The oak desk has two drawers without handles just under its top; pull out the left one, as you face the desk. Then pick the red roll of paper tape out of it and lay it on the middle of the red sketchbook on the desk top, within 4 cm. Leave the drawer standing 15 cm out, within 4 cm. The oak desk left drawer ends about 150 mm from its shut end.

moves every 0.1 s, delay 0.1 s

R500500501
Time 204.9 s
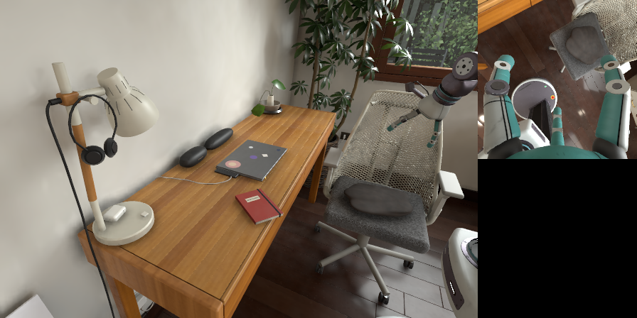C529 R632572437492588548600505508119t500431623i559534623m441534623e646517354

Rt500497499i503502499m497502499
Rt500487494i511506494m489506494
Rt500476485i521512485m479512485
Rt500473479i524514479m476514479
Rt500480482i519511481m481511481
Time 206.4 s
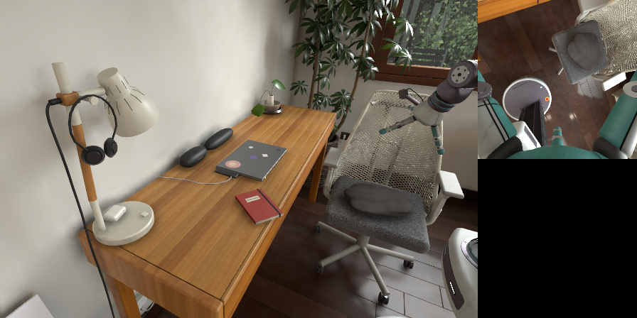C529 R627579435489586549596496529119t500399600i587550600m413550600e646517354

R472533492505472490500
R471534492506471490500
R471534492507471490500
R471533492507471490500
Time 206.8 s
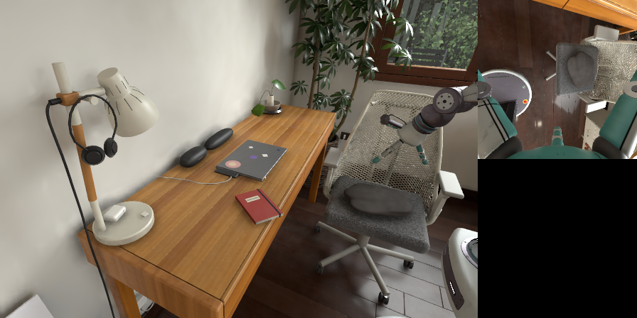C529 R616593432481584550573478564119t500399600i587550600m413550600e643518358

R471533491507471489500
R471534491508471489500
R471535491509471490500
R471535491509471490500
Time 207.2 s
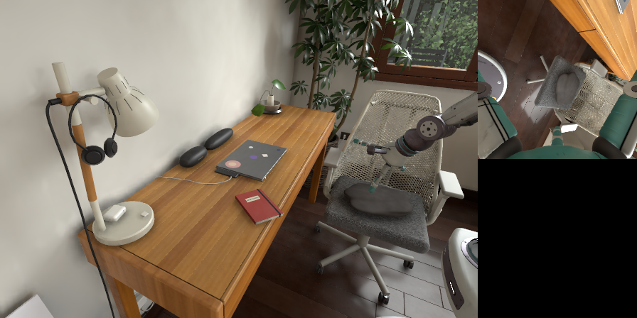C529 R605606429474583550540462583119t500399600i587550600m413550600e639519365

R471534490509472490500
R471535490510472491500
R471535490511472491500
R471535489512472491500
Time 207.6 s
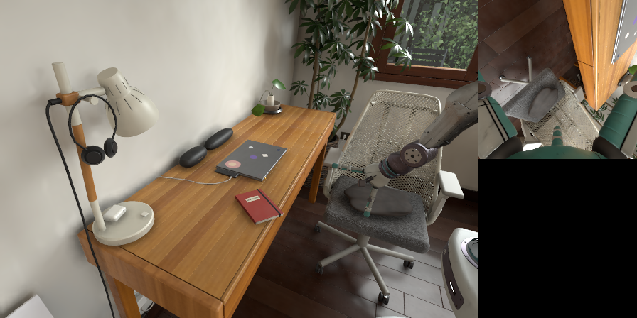C529 R593621426465580549496446584119t500399600i587550600m413550600e628525377

R472536488513472492500
R473536488514473492500
R474536488515473492500
R474536487516473493500
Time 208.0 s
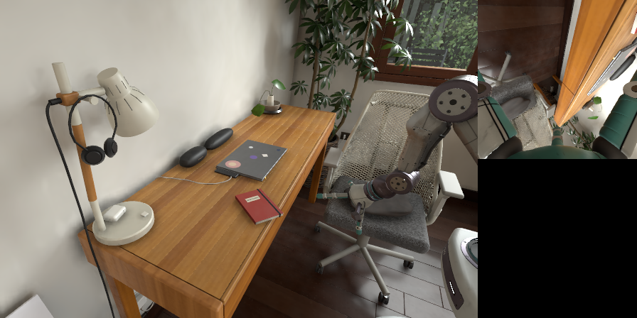C529 R580639421455575548452434558119t500399600i587550600m413550600e608542390

R474537486517474494500
R474537486518475494500
R475537486519475494500
R475537486520476495500
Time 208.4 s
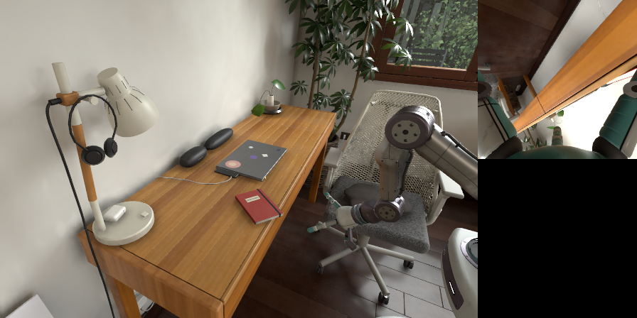C529 R569655415443568547430431516119t500399600i587550600m413550600e593563393

R475538486520476496500
R475538486521477496500
R476538486522478496500
R478536486521480497500
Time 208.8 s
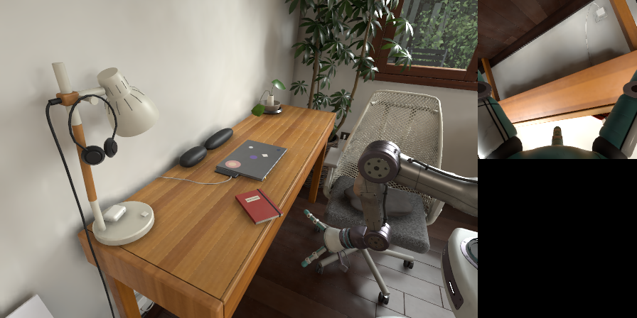C529 R557671410432558545427439469119t500399600i587550600m413550600e584586390

R480532487520483498500
R484525490516487499500
R489518493511491499500
R494509496506495499500
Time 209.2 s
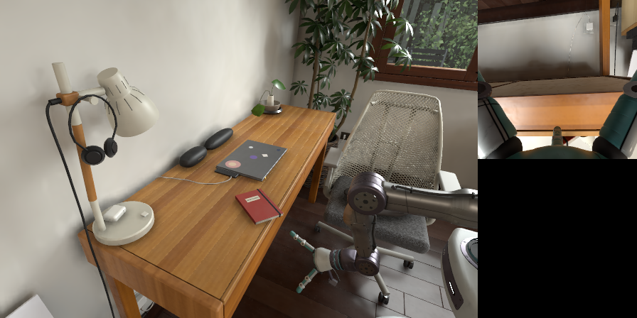C529 R550682405424549543436452440119t500399600i587550600m413550600e582599387

hold
hold
hold
R498511502500500501500
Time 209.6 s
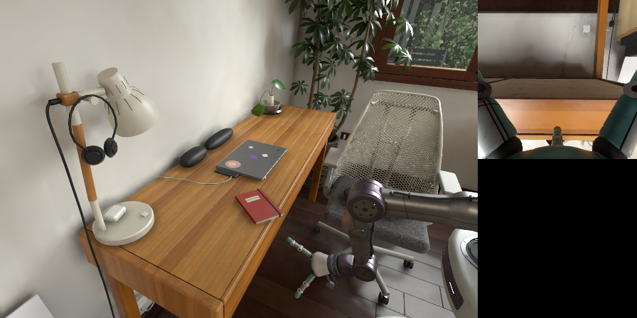C529 R548685404422547542438456435119t500399600i587550600m413550600e582602385

R495523503500500502500
R493530505501500503500
R490532506502500503500
R484528509502500504500
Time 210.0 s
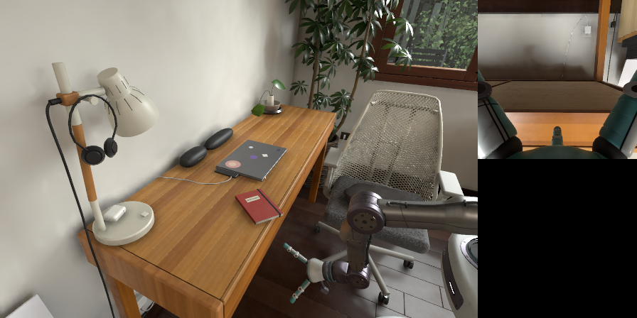C529 R544697406421543543440455434119t500399600i587550600m413550600e585616384

R479520512502500505500
R476511514502500505500
R474503515503500505500
R475496514503500505500
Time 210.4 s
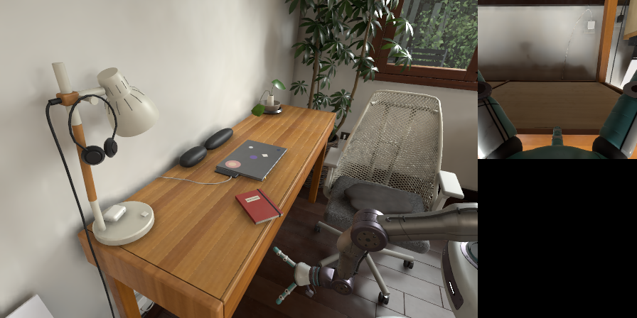C529 R535702411418536544443454432119t500399600i587550600m413550600e588625382

R478492512502500504500
R484489509
R490486506
R493485505
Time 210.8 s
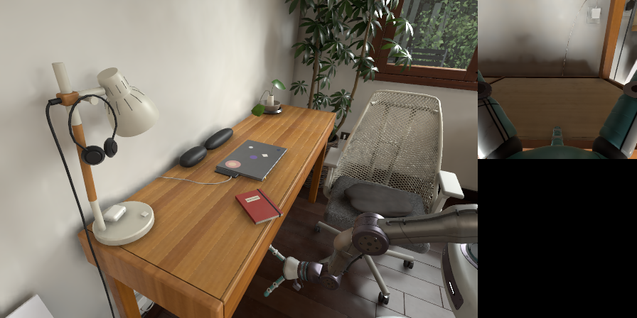C529 R526698416416531545445453431119t500399600i587550600m413550600e589626382

R495487504
R501492500
R507495497m497502495
R510497495
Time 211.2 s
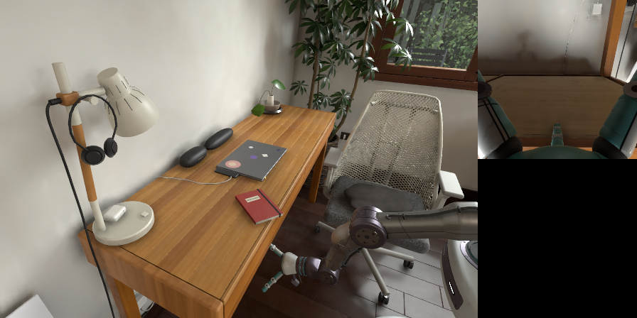C529 R525695416417532545445453431119t500399600i587550600m416548605e587623382

R511498495m493504490
R512499494m492505488
R514499493m490506486
R519498491m488507483
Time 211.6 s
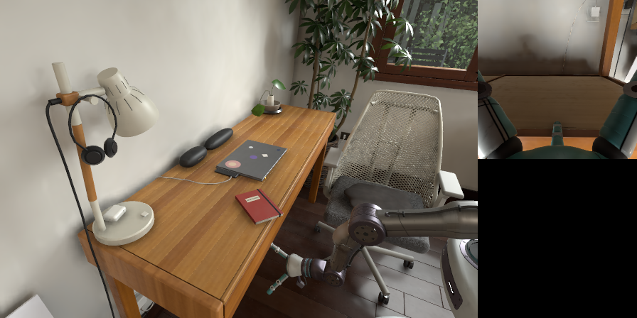C529 R529695414417533545444453431119t500399600i587550600m419547608e587620383

R523497488m487507481
R527497486m486508478
R530497485m485509476
R532497484m484509473
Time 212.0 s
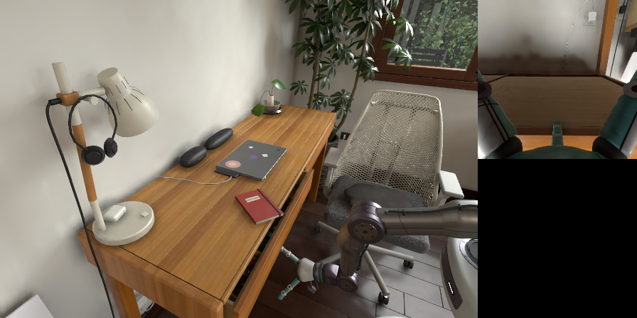C529 R541695408417534545444453432119t500399600i587550600m419547608e586619383

R532497484m483510471
R532497484m483510469
R532497484m482510467
R529497485m481511464
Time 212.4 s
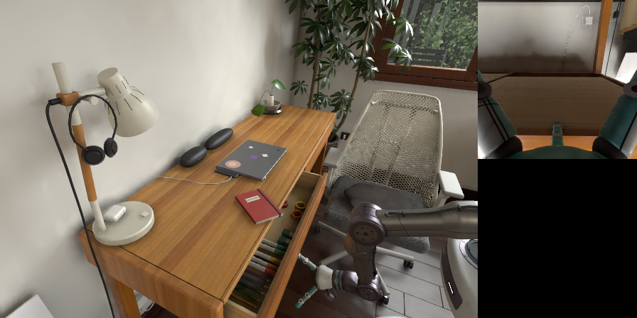C529 R554695401417534545444453432119t500399600i587550600m419547608e587622383

R526497487m481511462
R520496490m481511460
R515496493m481511459
R509496496m481511459
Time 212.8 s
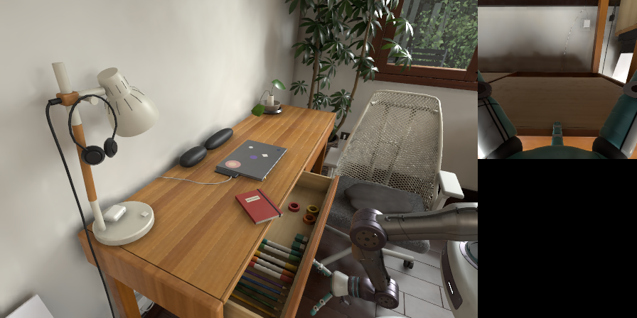C529 R562695396417534545444453432119t500399600i587550600m418547607e588624382

Rm481511458
Rm481511457
Rm481511457
Rm494503493
Rt500504504i498499503m497501497
Rt500514513i489494512m506497505
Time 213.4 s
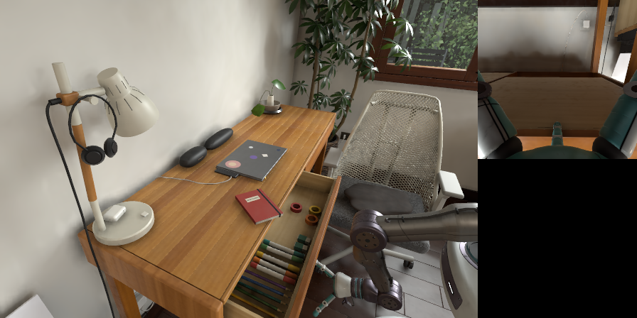C529 R564695396417533545444453432119t500399599i587550600m419546608e589625382

R501498500501500502500t500525520i479488519m514492511
Rt500524516i476486518m518490512
Rt500514507i483490511m516491510
Rt500506501
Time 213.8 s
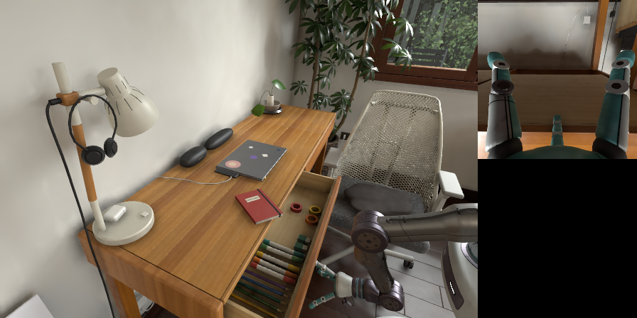C529 R564694396416531545445453431119t500427623i565537621m434538620e589626382

Rt500503500
hold
R502500501499501500500t500505500i495497500m506497500
R508501502495503498500t500512500i490494500m511494500
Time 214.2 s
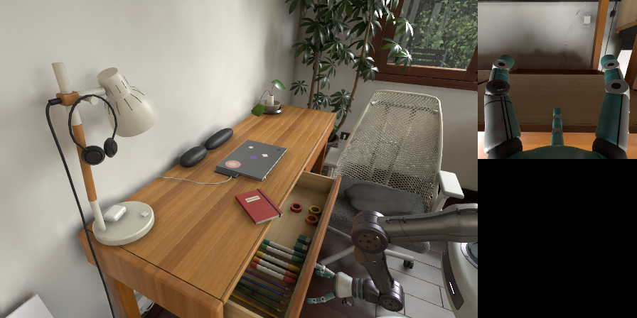C529 R564694396416531546445453431119t500432623i560534623m440534623e589626382

R514501503491505495500t500511500m510494500
R521500504487508493500t500509500i491495499m510494500
R526498505483511492500t500506500i491495500m510494500
R527493507481513491500t500505500i491495500m509495500
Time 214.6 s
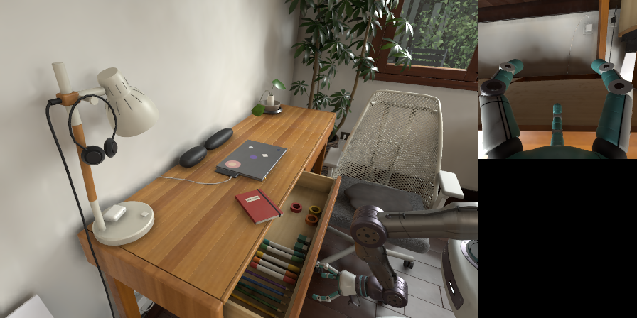C529 R570695397422542547437448442099t500444623i549528624m452528623e589623385

R526489508481514491500t500505500i496498500m504498500
R525485508482514491500t500506500i497498500m502499500
R523480509483515492500t500499500i496497500m505497500
R521475511483516492500t500509500i482489497m519489497
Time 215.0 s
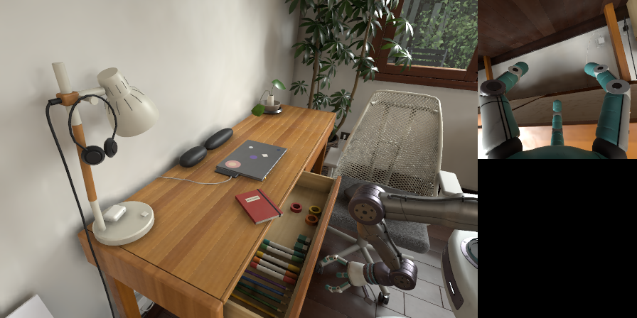C529 R581691399439564546421445471083t500451623i542524623m459523623e589609394

R519470513483516491500t500503500i499499500m500500499
R515463514483515491500t500511499i492495499m507496499
R511457515484515491500t500499500i508505501m491505501
R508453515486513492500t500498500
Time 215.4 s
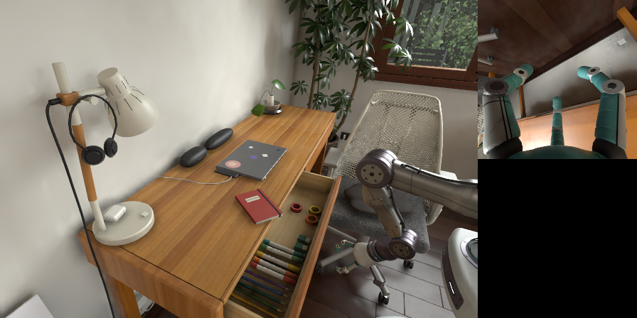C529 R589679404458582539412453504066t500457623i533519623m467519622e593583401

R505450514488511494500
R502448513491510496500
R500448512493509498500
R495451512495509500500
